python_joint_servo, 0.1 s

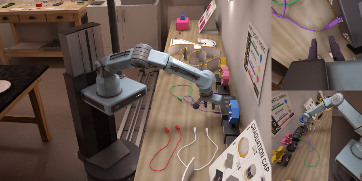R joints 12 62 50 80 -47 62 -84, 636 207 82, -8 30 -95, 97 23 -1, 30. Torso joints 495. Base. Camera 1307 -903 888, -65 59 -48, 70 72 -7
arm.servo_j([0.206, 1.074, 0.866, 1.395, -0.823, 1.085, -1.462])
arm.gripper.move(0.030)
torso.move(0.495)
base.move(0.000, 0.000, 0.000)

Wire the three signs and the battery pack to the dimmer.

arm.servo_j([0.246, 1.149, 0.885, 1.239, -0.882, 1.308, -1.886])
